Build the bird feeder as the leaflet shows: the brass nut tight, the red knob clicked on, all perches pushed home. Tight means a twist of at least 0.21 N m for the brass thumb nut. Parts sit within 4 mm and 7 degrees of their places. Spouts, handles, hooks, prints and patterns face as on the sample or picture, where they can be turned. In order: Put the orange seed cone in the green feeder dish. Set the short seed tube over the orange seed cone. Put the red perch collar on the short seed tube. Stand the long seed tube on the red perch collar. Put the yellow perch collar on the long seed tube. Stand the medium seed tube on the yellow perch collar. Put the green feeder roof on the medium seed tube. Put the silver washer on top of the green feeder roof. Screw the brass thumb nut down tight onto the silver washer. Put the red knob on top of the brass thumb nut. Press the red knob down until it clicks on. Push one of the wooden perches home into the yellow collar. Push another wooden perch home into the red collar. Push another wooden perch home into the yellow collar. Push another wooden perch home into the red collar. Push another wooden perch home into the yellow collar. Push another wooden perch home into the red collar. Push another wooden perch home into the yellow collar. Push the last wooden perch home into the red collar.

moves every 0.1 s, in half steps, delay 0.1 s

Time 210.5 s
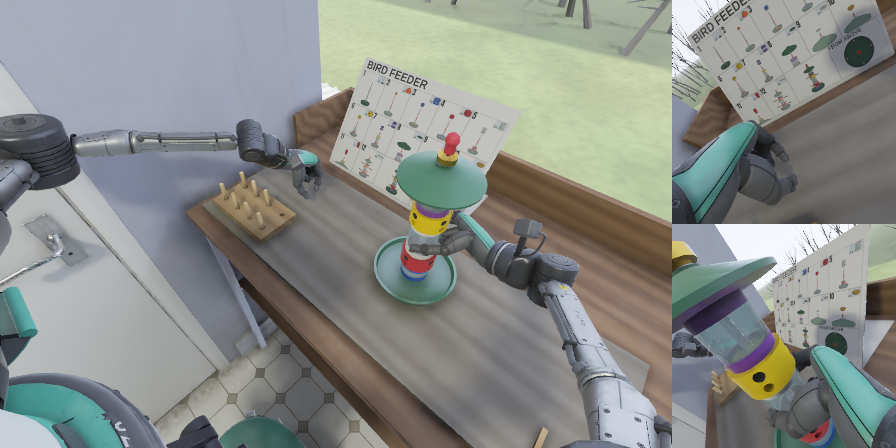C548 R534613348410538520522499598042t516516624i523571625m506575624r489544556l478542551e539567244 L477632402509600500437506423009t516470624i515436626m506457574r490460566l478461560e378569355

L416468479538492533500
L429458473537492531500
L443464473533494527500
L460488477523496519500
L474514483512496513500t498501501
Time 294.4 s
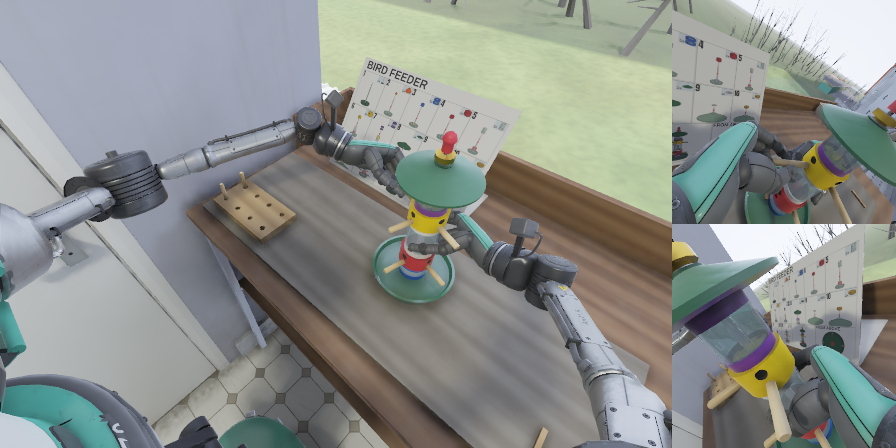C548 R534613348411539523525500597043t515518624i523574625m507577625r490543556l478541551e539563244 L527601365544542420414494450000t520460624i519438625m506457572r490460566l479461560e411583352

R492504512 L515504475e501496501
R492504512 L515504475
R492504515 L514504477m500500502
Rt505549480i498479493m499479492 L512504475t499495498
L514504474
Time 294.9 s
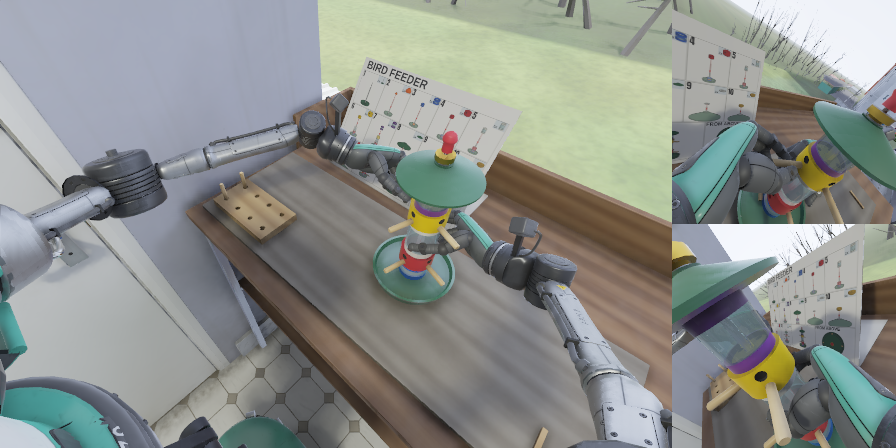C548 R534613348411539524526500597043t515516624i523572625m507575625r490543555l478541551e539563245 L529601362544542421414495450000t520460625i519439625m506457572r490460566l479461560e411583353

R491504514 L514504474
L514504471500502500500t501495498
L514504471i500502499
Lt502495498m500500503
Li500503499
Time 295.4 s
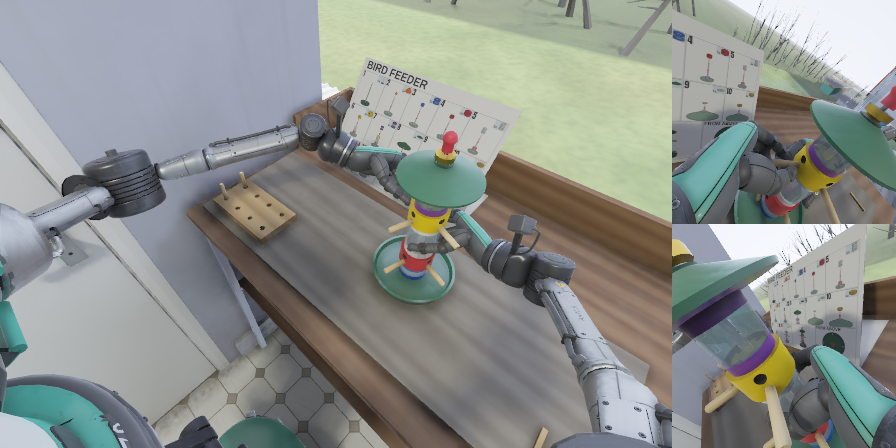C548 R533613349411539523525501597043t515513624i523569624m507573624r490543555l478541550e538563245 L530601361545542421414495449000t519461624i519440625m506456570r490460566l479461560e410583353

Lt502495499
L511502474t502496499i500502500m500500502
L506502483t501499500i500501500
R491502508 L499500496t500501500i500499500m500500501
R494502503 L483500520i500498500
R496502498 L464498549504502502500t500502500i500498500
R499502496 L441500575511498503500t500503500i500498500
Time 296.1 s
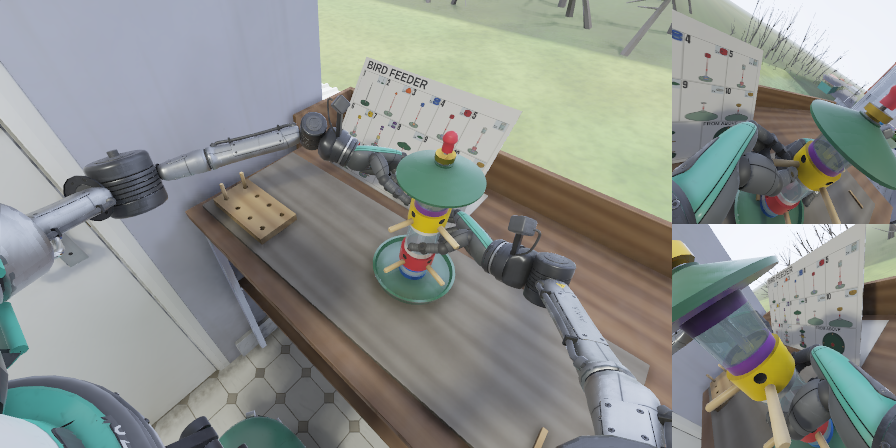C548 R534613349411539523525500597043t515515624i523570624m507574624r490543556l478541551e538563245 L529601362543542420413495450000t520462624i518438625m506455570r490460566l479461560e410583353

R500502492t504549481i498480494m499480493 L428498579518498508500
R502502490 L422504571528498513500t499504500m500500501e451468515
R502502490 L419506563536498516500t497506500i498499500m500501502
L415512556540496517500m500501503
Rt504547482i497478493m499477492 L414516554543496518500t497504500i497500500m500501503
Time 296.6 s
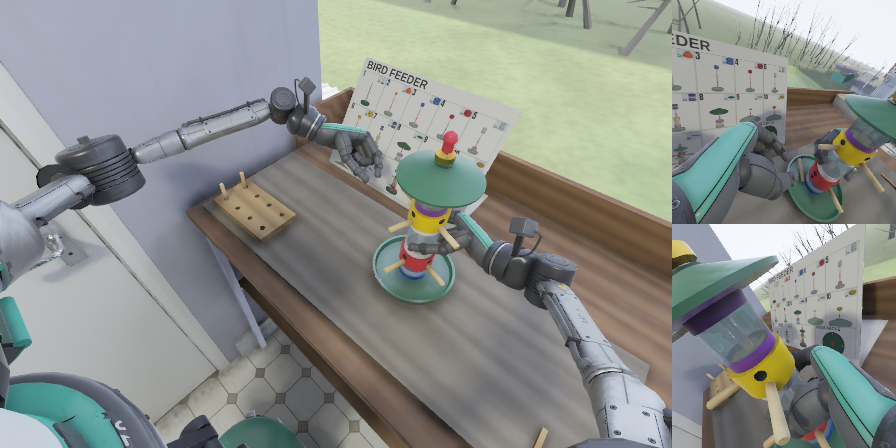C548 R534613348411539523525500597043t516516624i524572625m507576624r490543556l478541551e539563244 L510602381540560431415497448006t519467624i518436625m506456571r490460566l479461560e400577356

L414524551543496518500i499500500m500500502
L414530548542498519500i499500500
L413536544542498519500t499500500
L413538541542496519500e434480490
L411538533540496517500e430478485
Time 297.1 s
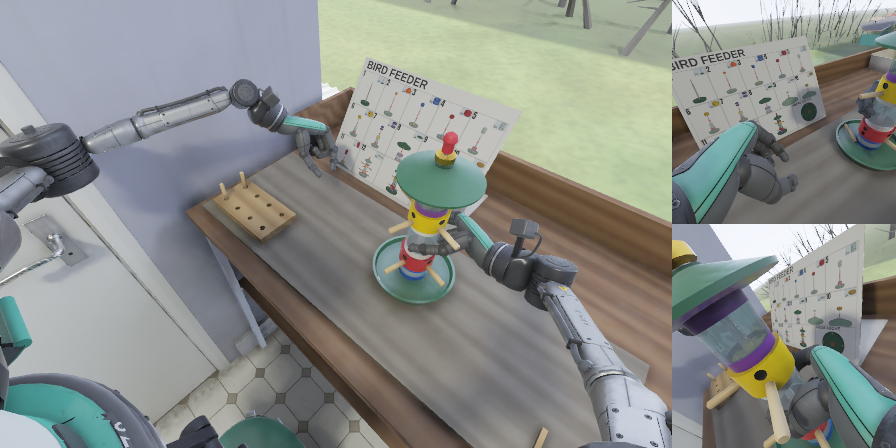C548 R534613348411539523525500597043t516517624i524572625m507576625r490543556l478541551e539563243 L487610396530587461417504445010t516471624i516436625m506457574r490460566l479461560e382573355

L408534527542496516500
L404532520542498519500
L402526514542498519500
L398518507542496519500
L394512499542496519500
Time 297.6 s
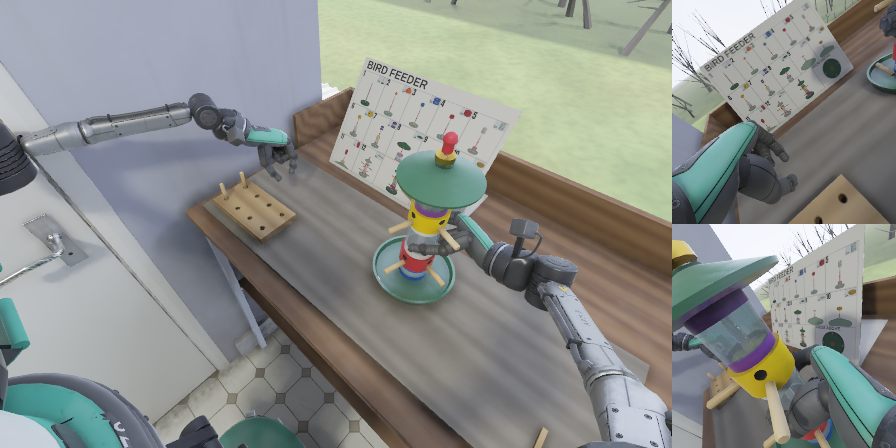C548 R534613348411539523525500597043t516517624i524572625m507576625r490543556l478541551e539563243 L461620405515599498417511445010t515471624i516436625m506456574r490460566l479461560e362567349

L393504492542496516500
L394502488540496517500
L404502487537496517500
L417508486533498516500
L440524487524498511500
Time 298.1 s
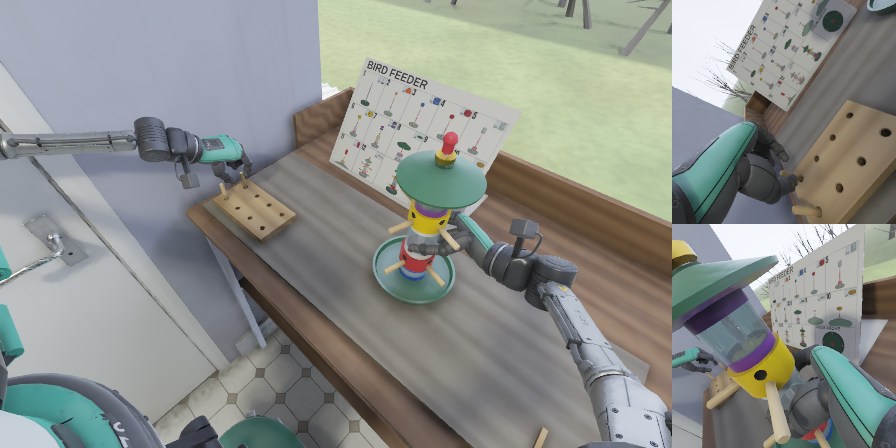C548 R534613348411539523525500597043t516517624i524572625m507576625r490543556l478541551e539563243 L433621405498594535417518447010t515471624i516436625m506456574r490460566l479461560e343558335

L461538493515498508500
R502502496 L480544496
L490540495
L496528496
L499514499
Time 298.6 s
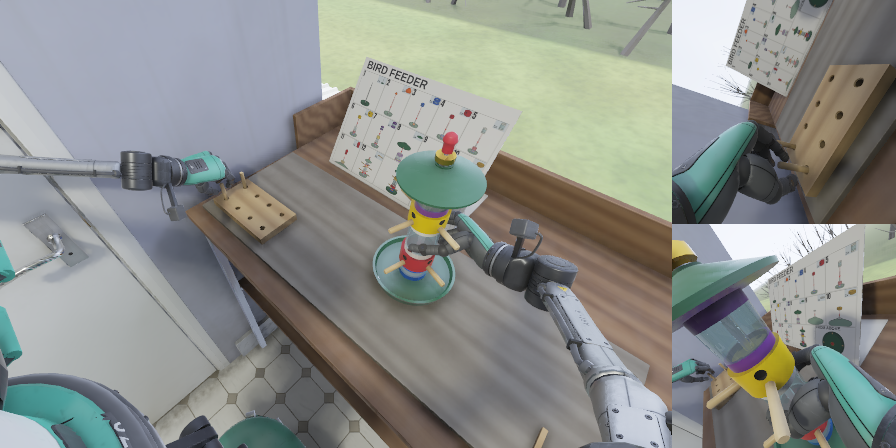C548 R534613348411539523525500597043t516517624i524572625m507576625r490543556l478541551e539563243 L423630403492588546416520449010t515471624i516436625m506456574r490460566l479461560e339556331

L501504499
hold
L500500497
hold
Lt502499501i501501500m500500501
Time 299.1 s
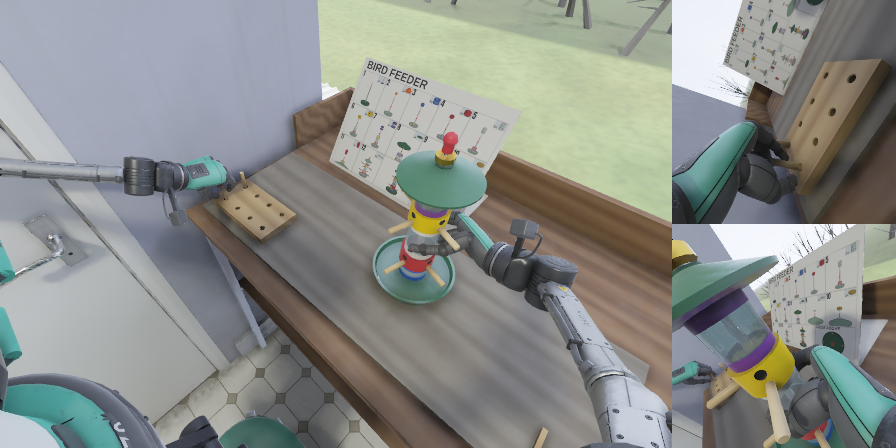C548 R534613347411539523525500597043t516517624i524572625m507576625r490543556l478541551e539563243 L423632403492588546416519449010t515471624i516436625m506456574r490460566l479461560e340556332

Lt502497500
Lt502496500
Lt501495499i501502500
Lt501495499
Lt501496499
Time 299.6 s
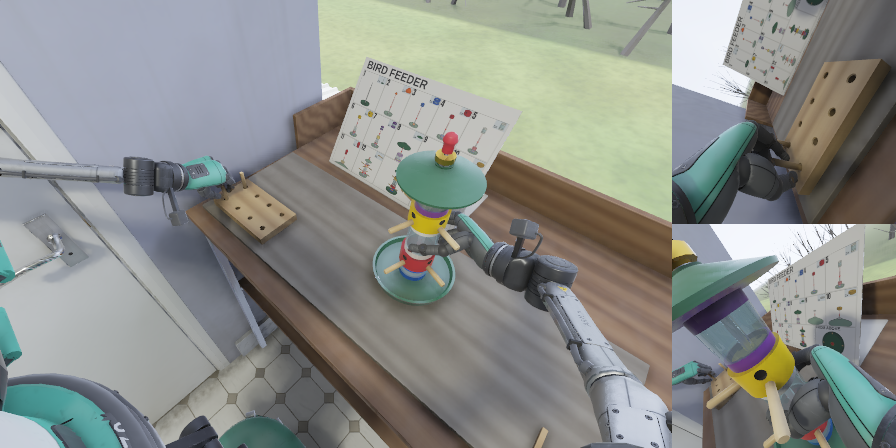C548 R534613347411539523525500597043t516517624i524572625m507576625r490543556l478541551e539563243 L423632403492588546416519449005t517466624i517437625m507457574r490460566l479461560e340556332

Lt501496500i501502500
Lt501497500
Lt501497500
Lt501496499
Lt501495499i501502500
Rt503547482m498477491 Lt500495499
Lt501495499
